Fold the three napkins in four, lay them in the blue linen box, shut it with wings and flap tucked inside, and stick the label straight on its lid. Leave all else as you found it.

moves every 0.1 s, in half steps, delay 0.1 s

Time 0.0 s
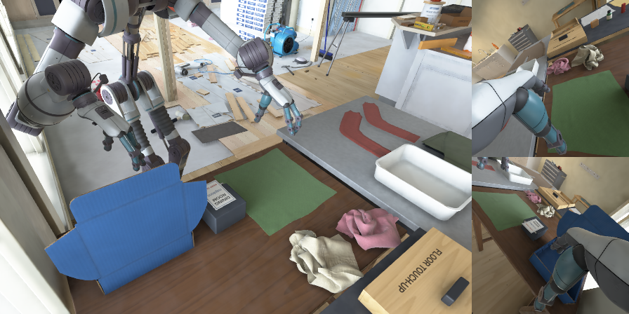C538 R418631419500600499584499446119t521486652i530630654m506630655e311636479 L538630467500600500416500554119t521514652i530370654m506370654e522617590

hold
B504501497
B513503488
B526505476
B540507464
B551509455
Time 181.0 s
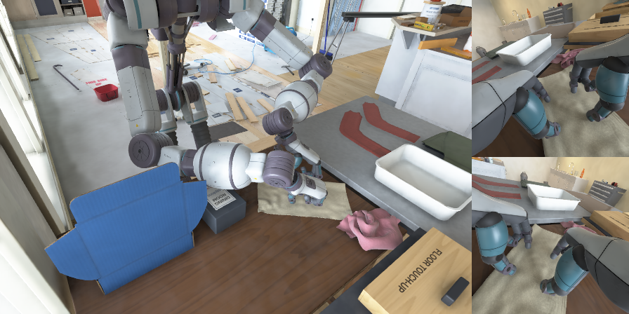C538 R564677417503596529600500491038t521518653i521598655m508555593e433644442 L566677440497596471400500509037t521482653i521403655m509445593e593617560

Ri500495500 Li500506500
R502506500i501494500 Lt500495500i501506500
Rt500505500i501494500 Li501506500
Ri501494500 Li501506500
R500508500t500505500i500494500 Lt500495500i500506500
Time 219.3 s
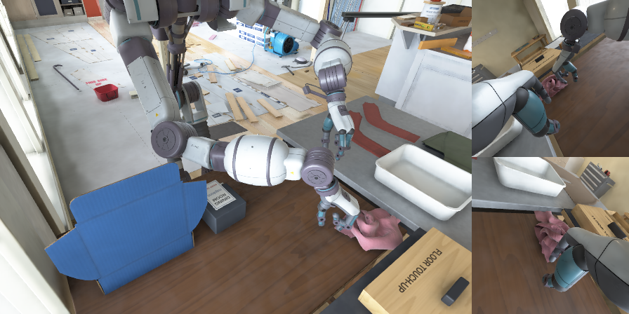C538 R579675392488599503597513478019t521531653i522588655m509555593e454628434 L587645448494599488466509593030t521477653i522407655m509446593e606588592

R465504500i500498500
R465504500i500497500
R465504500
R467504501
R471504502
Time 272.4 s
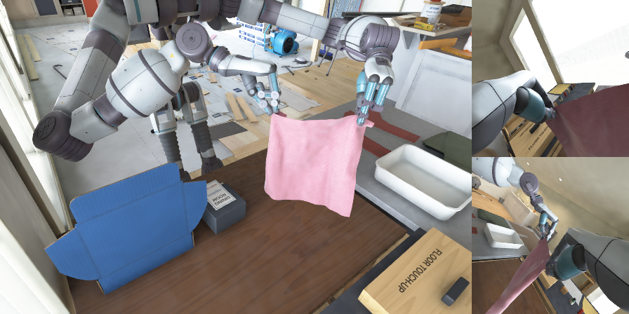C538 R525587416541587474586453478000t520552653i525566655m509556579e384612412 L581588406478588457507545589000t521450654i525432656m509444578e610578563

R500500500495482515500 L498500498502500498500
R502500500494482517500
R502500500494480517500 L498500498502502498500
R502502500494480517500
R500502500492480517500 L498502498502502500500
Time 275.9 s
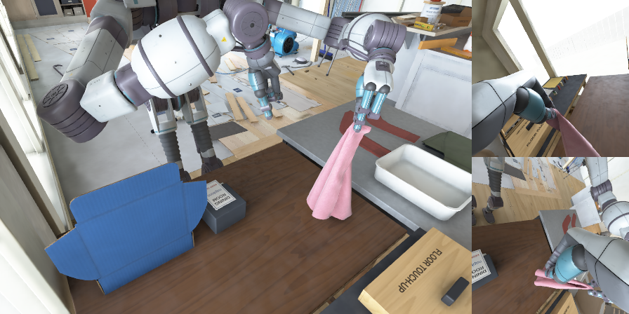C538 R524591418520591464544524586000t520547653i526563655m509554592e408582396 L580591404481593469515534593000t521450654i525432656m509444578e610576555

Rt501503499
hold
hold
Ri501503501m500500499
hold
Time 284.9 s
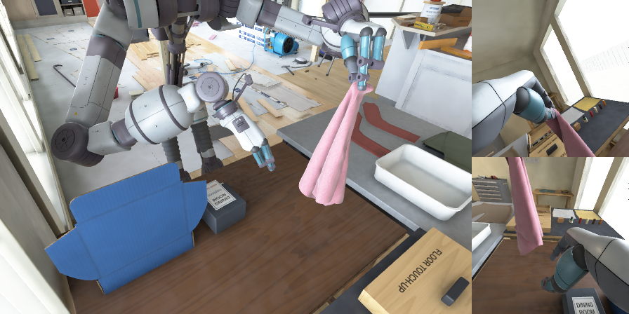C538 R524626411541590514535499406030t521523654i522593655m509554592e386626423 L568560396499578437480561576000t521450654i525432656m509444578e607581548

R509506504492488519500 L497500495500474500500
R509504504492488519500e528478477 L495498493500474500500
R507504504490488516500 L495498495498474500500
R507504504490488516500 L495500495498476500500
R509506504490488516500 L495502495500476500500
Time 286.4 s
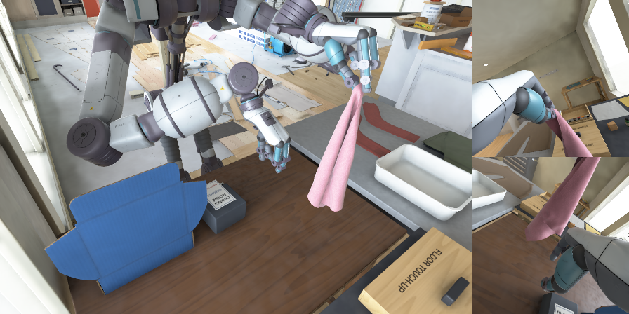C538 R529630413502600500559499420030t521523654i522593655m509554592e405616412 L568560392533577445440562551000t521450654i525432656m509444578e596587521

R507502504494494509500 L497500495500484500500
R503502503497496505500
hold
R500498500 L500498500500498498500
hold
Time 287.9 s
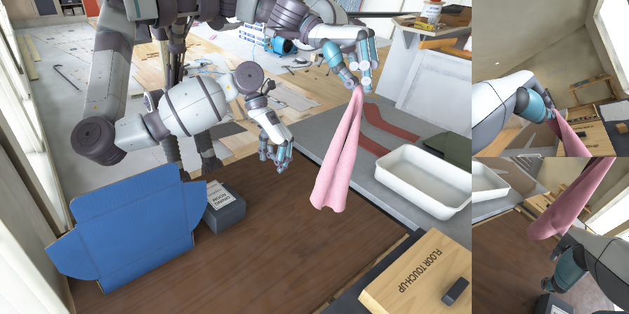C538 R530631414496600497563500422030t521523654i522593655m509554592e409614411 L568560392538577449436562545000t521450654i525432656m509444578e600567519

L500496500e512426511
Le510428510
Le508426510
Le504426509
Le502428509
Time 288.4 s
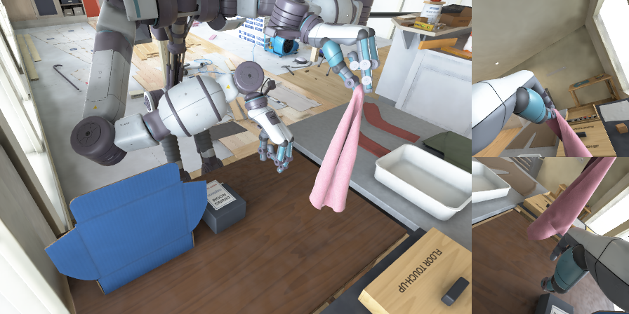C538 R530631414496600497563500422030t521523654i522593655m509554592e409614411 L568560392538577449436562545000t521450654i525432656m509444578e603549521

Le498426508
Le497430505
Le497450505
hold
hold
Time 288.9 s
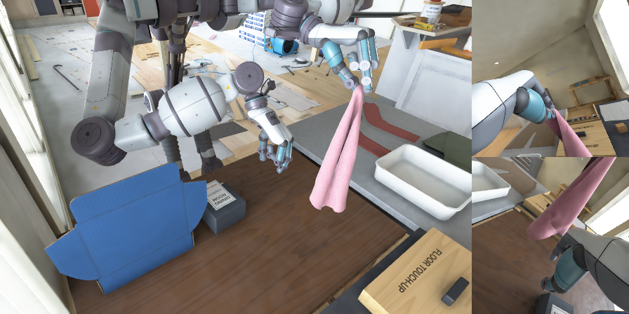C538 R530631414496600497563500422030t521523654i522593655m509554592e409615411 L568560392538577449436562545000t521450654i525432656m509444578e602533523

hold
hold
hold
hold
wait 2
R507500504495496505500
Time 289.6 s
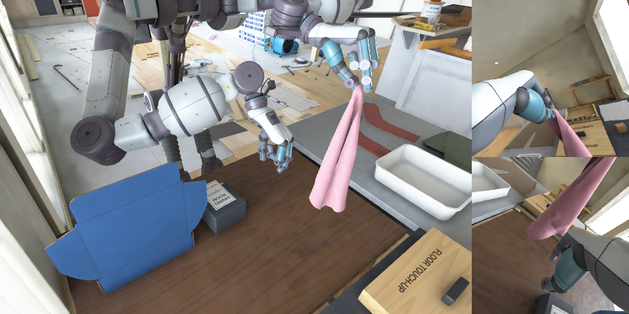C538 R530631413496600497563500422030t521523654i522593655m509554592e409614411 L568560392538577449436562546000t521450654i525432656m509444578e602532523

R512500509490494510500 L500500498500498502500
R518500512487492513500 L500500498500496502500
R518502512485490513500 L500500500500494502500
R520500513485490513500 L498500500500494500500
R520498511485490513500 L498498498500494500500
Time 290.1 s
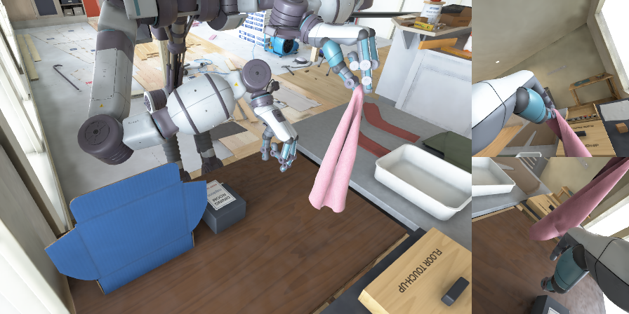C538 R533631415489599488567498425030t521523654i522593655m509554592e415612410 L568560392538577449434561544000t521450654i525432656m509444578e602532521

R522500511485488513500e543480491 L498500498500494500500
R524500512482488515500e543476489 L498500500500494500500
R524500512482488516500 L498502500500494502500
R528498512482488516500 L498496498498494502500
R529500509480486518500 L500500498500494502500
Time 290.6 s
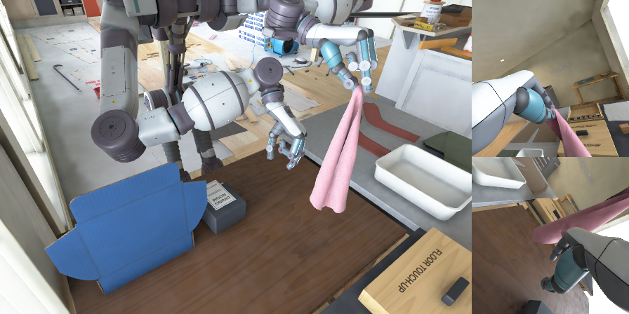C538 R538631417479594473574497433030t521523654i522593655m509554592e426607408 L568560391540577451432561540000t521450654i525432656m509444578e600533518

R530502511480486518500 L498500500500494500500
R531498509478486518500 L498500500500492500500e492492488
R531500509480486518500 L498500498500492500500
R531498507478486518500 L498500498500492500500
R529502507480486518500 L498500498500492502500
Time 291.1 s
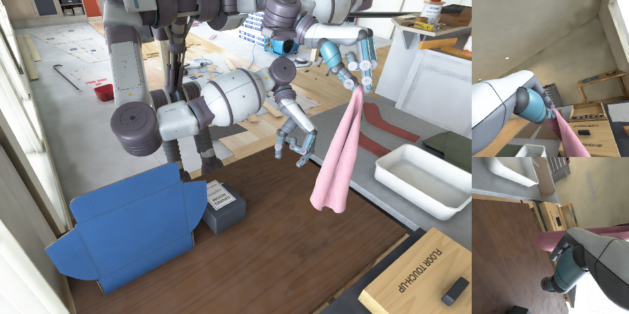C538 R545630418469583454581498442030t521523654i522593655m509554592e439601408 L567560391543578453429561536000t521450654i525432656m509444578e599532515

R531496507478488516500 L498500500500494502500
R534492504477492513500 L498498500500492502500
R534488502477494511500 L498500500500492500500
R534486495479494512500 L498500498500492500500
R532484493479492512500e542466503 L498502498500494500500
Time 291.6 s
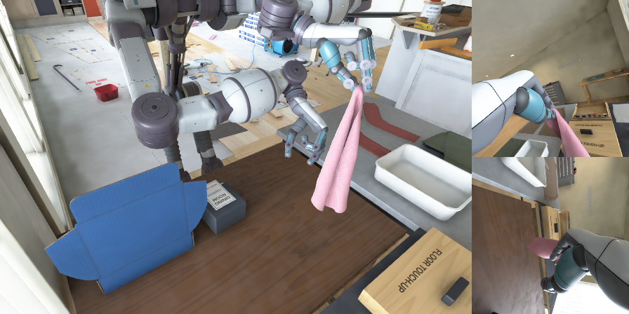C538 R553628419463568436586499449030t521523654i522593655m509554592e451596410 L567560391545578456426560531000t521450654i525432656m509444578e597532512

R534482493481492510500e540466503 L498502498500494502500
R533482491482494508500e538468504 L498502500500494502500
R533480491484494509500 L498498500500494502500
R529482490484494509500 L498498500500494500500
R529480490484494509500
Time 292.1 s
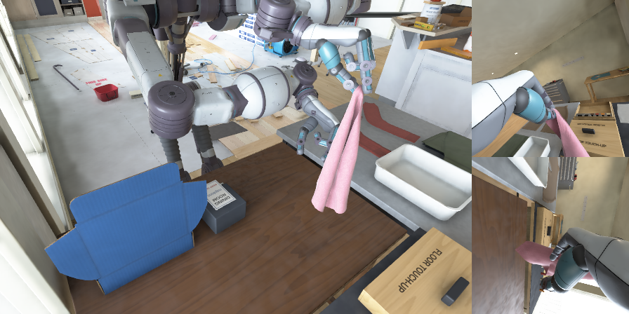C538 R561623416461552424589500454030t521523654i522593655m509554592e461588411 L567560391546578458424559527000t521450654i525432656m509444578e595533509

R526482492486496507500 L500500498500496500500
R525482491486496507500 L500500500500496500500
R517488496 L500500500
R507496497 L500500500500498500500
hold
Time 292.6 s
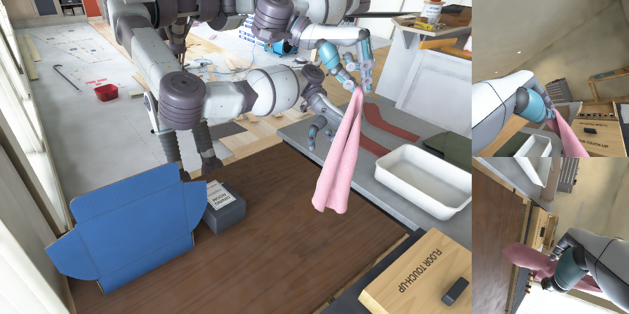C538 R567618414461540417590500457030t521523654i522593655m509554592e468583413 L567560390547578460423559524000t521450654i525432656m509444578e594533507

hold
hold
hold
hold
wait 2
R497502495
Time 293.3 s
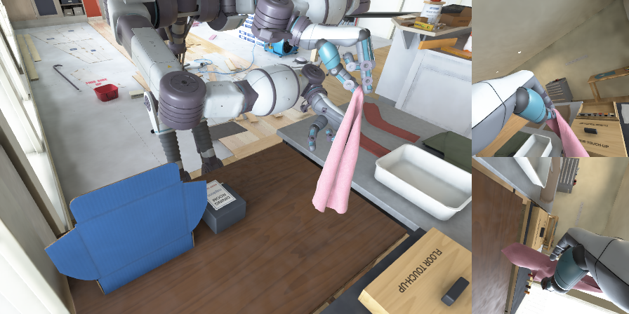C538 R567618413461541417590500457030t521523654i522593655m509554592e468583413 L567560390547578460423559524000t521450654i525432656m509444578e594533507

R496502491
R494504488
R494504488
R492504488
R493504486
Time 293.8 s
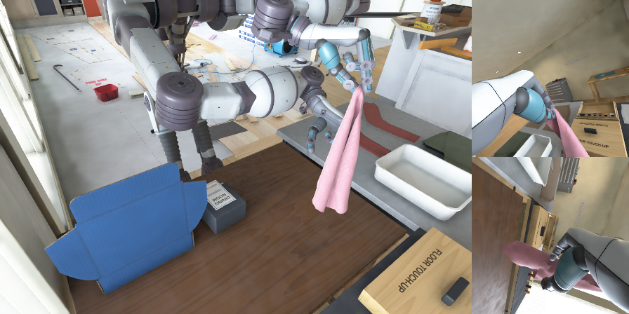C538 R566619411461541417590500457030t521523654i522593655m509554592e466583412 L567560390547578460423559524000t521450654i525432656m509444578e594533507

R495504485
R496504483
R498504483
R502502482
R506502483e497492495
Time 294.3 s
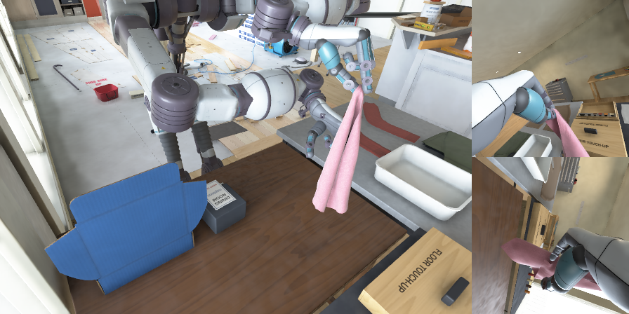C538 R565620407461541417590500457030t521523654i522593655m509554592e463583411 L567560390547578460423559524000t521450654i525432656m509444578e594533507

R506500483
R506502483
R506502483
R508502483
R507500485
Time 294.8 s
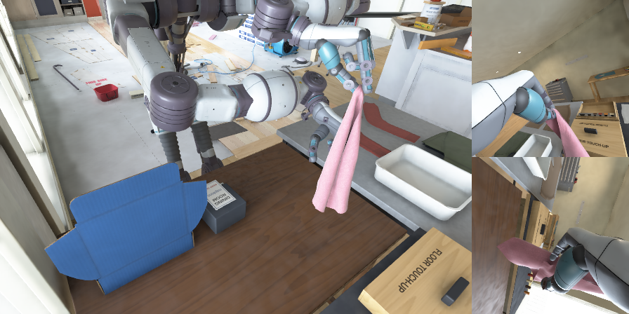C538 R566620403461541417590500457030t521523654i522593655m509554592e463582410 L567560390547578460423559524000t521450654i525432656m509444578e594533507

R507500487
R507500487
R507500487
R508500490
hold
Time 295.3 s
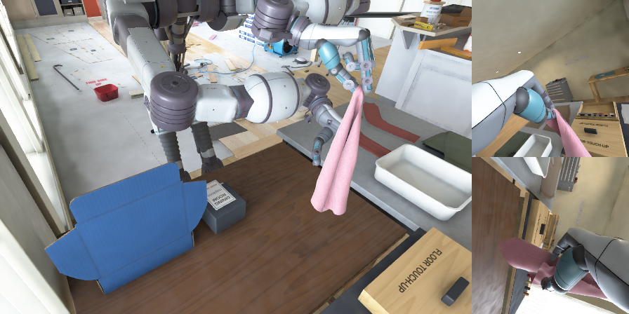C538 R568620399461541417590500457030t521523654i522593655m509554592e463582410 L567560390547578460423559524000t521450654i525432656m509444578e594533507

hold
hold
hold
hold
hold
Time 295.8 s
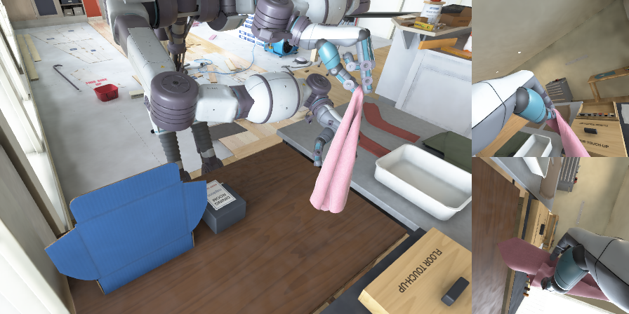C538 R569620399461541417590500457030t521523654i522593655m509554592e463582410 L567560390547578460423559524000t521450654i525432656m509444578e594533507

hold
hold
hold
hold
hold
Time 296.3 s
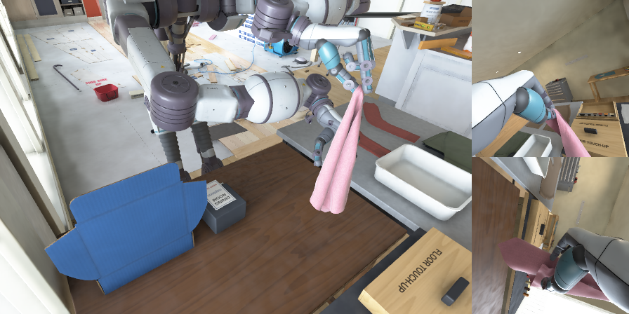C538 R569620399461541417590500457030t521523654i522593655m509554592e463582410 L567560390547578460423559524000t521450654i525432656m509444578e594533507

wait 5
R497500497
R495500493
R492502488
R490504488498498500500
R489504485
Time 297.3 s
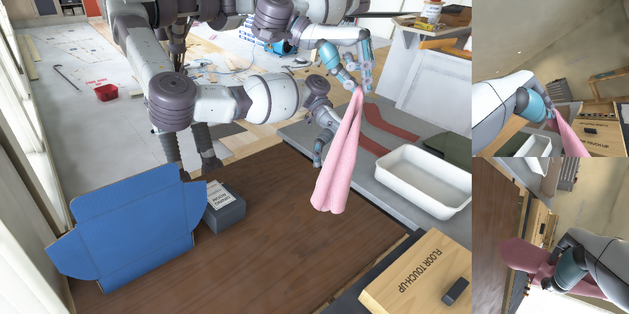C538 R568620397461541417590500457030t521523654i522593655m509554592e462582409 L567560390547578460423559524000t521450654i525432656m509444578e594533507

R491504486e488494491
R492502488 Le500494502
R494502492
hold
hold
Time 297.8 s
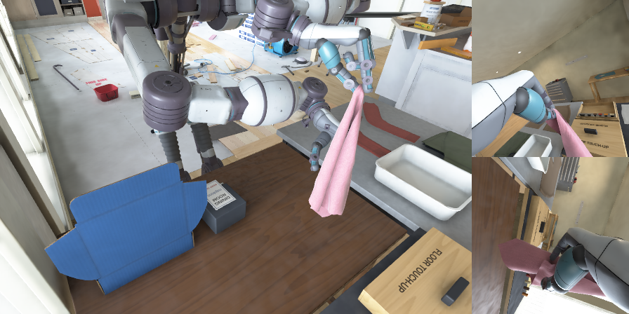C538 R566621395462540417591500458030t521523654i522593655m509554592e459581408 L567560390547578460423559524000t521450654i525432656m509444578e594532507

hold
hold
hold
hold
hold
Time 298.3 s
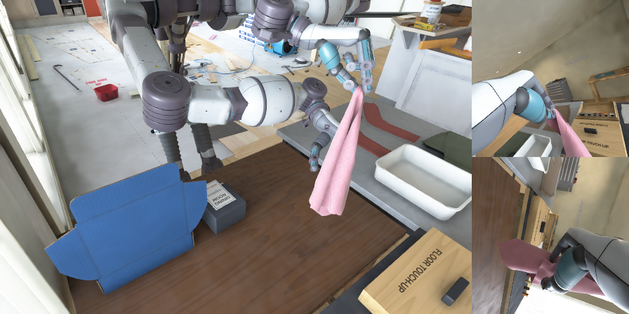C538 R565621395462540417591500458030t521523654i522593655m509554592e459581408 L567560390547578460423559524000t521450654i525432656m509444578e594532507

hold
hold
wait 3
R505500507
R511500515
R514500521
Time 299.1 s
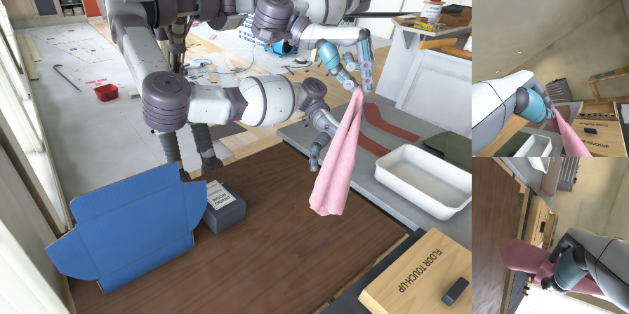C538 R566621395462540417591500458030t521523654i522593655m509554592e459581408 L567560390547578460423559524000t521450654i525432656m509444578e594532507

R514500521
R510500521502502498500
R508500518
R506500520
R506502520
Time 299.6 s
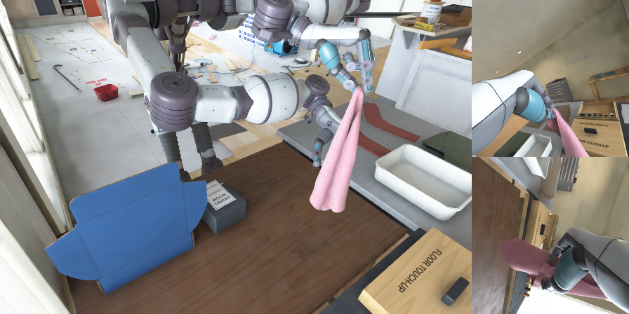C538 R569621400461541417590500457030t521523654i522593655m509554592e463582410 L567560390547578460423559524000t521450654i525432656m509444578e594532507

R502502517
R499502514
R493504515
R490508518
R487512520
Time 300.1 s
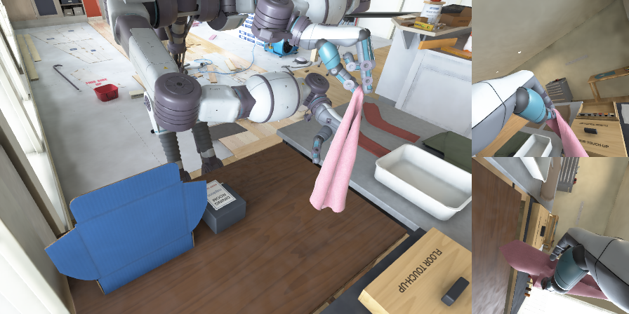C538 R569622404461541417590499457030t521523654i522593655m509554592e465583412 L567560390547578460423559524000t521450654i525432656m509444578e594532507

R487514520e500504500
R487518520
R488520518
R489522514
R492520510
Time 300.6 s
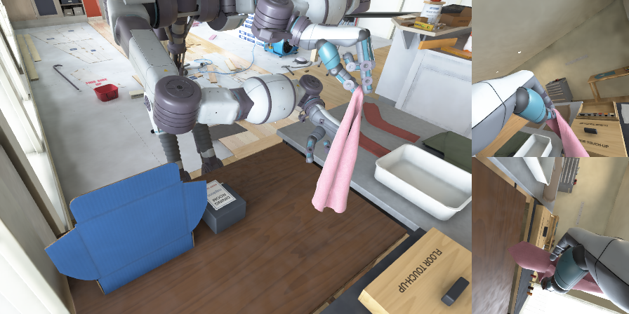C538 R566626409462541417591499458030t521523654i522593655m509554592e464586412 L567560390547578460423559524000t521450654i525432656m509444578e594532507

R493520505
R492520498
R486522489
R481522485
R479520485
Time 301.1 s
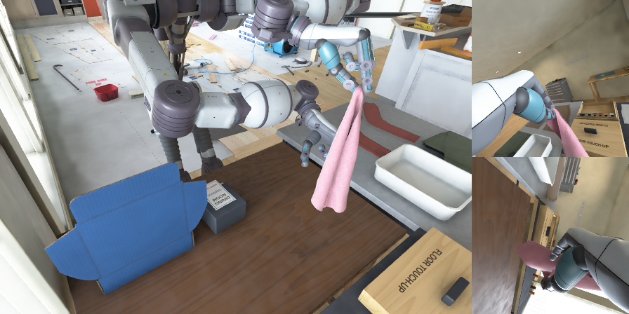C538 R563631410461541417590500457030t521523654i522593655m509554592e462589412 L567560390547578460423559524000t521450654i525432656m509444578e594532507

R482514488
R486510489
R492506488
R502504484e497492495
R507502477
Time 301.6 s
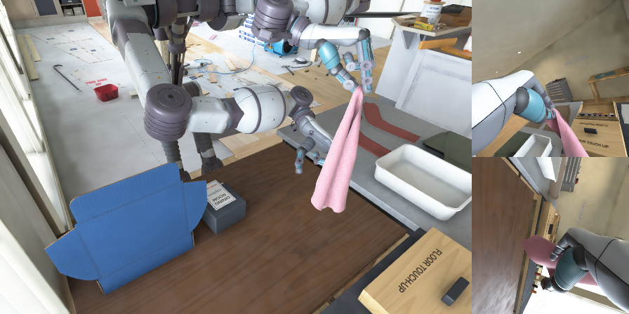C538 R559634406461541417590500457030t521523654i522593655m509554592e458590411 L567560390547578460423559524000t521450654i525432656m509444578e594532507

R512500474
R512502476
R513500478
R511500480
R510498482
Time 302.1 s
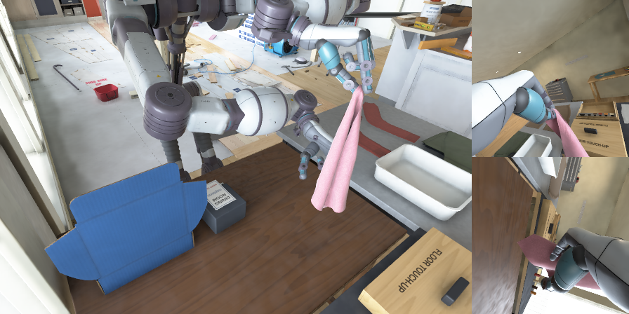C538 R562635401461541418590500457030t521523654i522593655m509554592e458589410 L567560390547578460423559524000t521450654i525432656m509444578e594532507

R510498484
R509496486
R510494484
R510494484
R509494486e505488497
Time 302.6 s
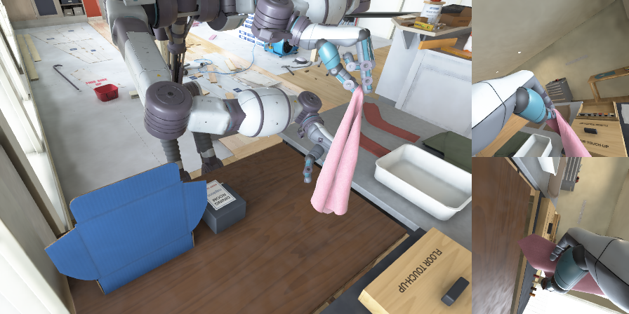C538 R564634396461541418590500457030t521523654i522593655m509554592e458588410 L567560390547578460423559524000t521450654i525432656m509444578e594532507

R506498491
hold
hold
hold
hold
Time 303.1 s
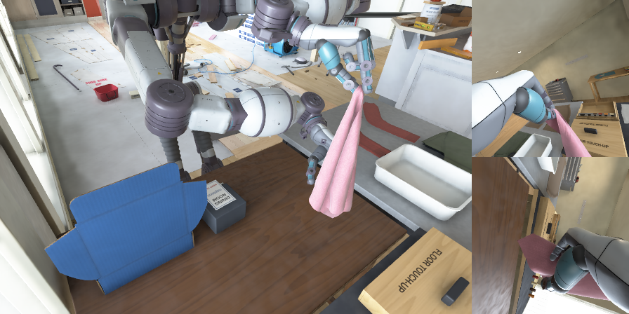C538 R566633394461541417590500457030t521523654i522593655m509554592e459587410 L567560390547578460423559524000t521450654i525432656m509444578e594532507

hold
hold
hold
hold
hold
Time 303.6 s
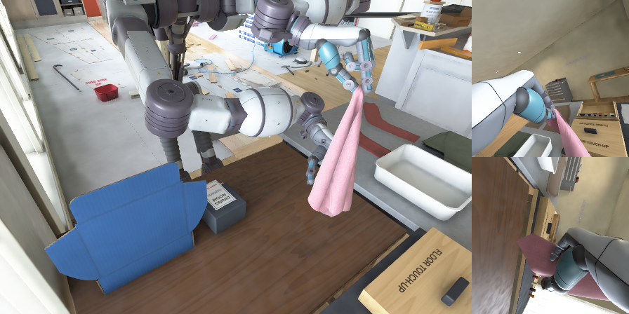C538 R565633394461541417590500457030t521523654i522593655m509554592e459587410 L567560390547578460423559524000t521450654i525432656m509444578e594532507

R500494500
R500488502
R500482502
R500480502
R500476502
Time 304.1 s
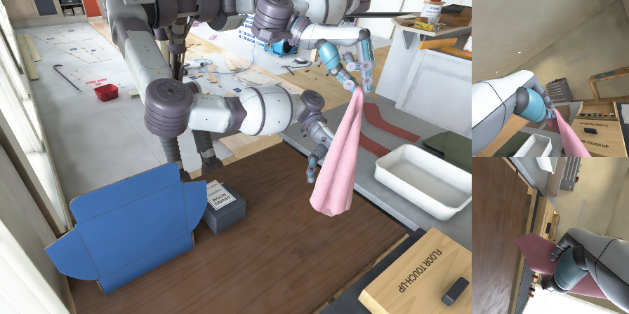C538 R565631394461541417590500457030t521523654i522593655m509554592e459586409 L567560390547578460423559524000t521450654i525432656m509444578e594532507

R500472502500500502500
R500470502
R500470502
R498474502
R498478500
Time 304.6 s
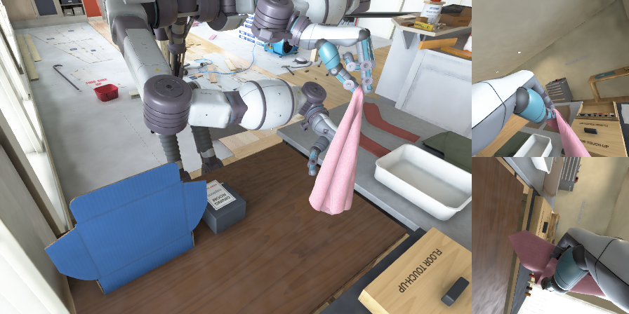C538 R565624395461541417591500457030t521523654i522593655m509554592e459583408 L567560390547578460423559524000t521450654i525432656m509444578e594532507

R500482500e501484496
R500486500
hold
hold
R500500500
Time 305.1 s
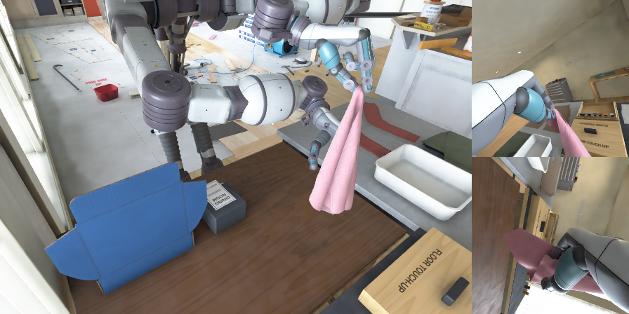C538 R565620395461541417590500457030t521523654i522593655m509554592e459580408 L567560390547578460423559524000t521450654i525432656m509444578e594532507

hold
hold
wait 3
R503500503t500504500i500497500
R505500503t500506500i500495500
R507500506i500495500
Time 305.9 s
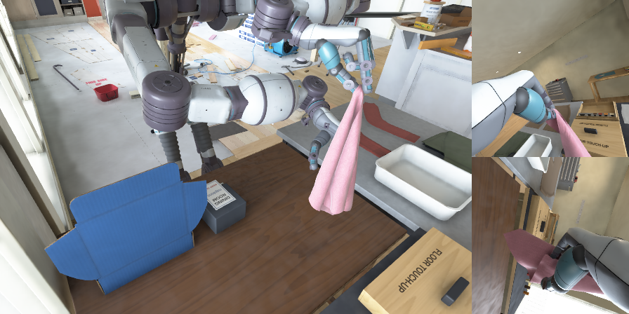C538 R565620395461541417590500457030t521523654i522593655m509554592e459580408 L567560390547578460423559524000t521450654i525432656m509444578e594532507

R507500506t500506499i500495500
R509500506t500506499i500495500
R507500504i501495500
R503500503t500503500i501495500
Rt500503500i501495500
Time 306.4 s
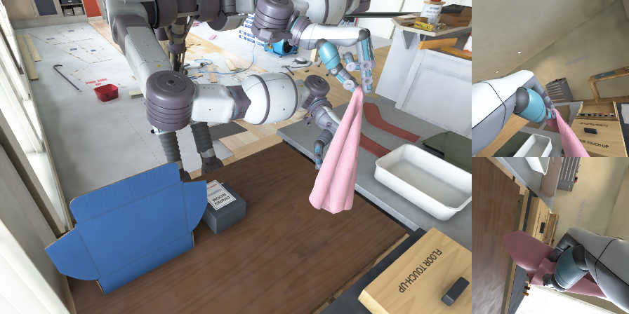C538 R567620396461541417590500457017t521532653i523585655m509554592e461581409 L567560390547578460423559524000t521450654i525432656m509444578e594532507

Ri500495500
Rt500503500i500495500
Rt500503500i500495500
Rt500504500i501495500
Rt500504500i501495500
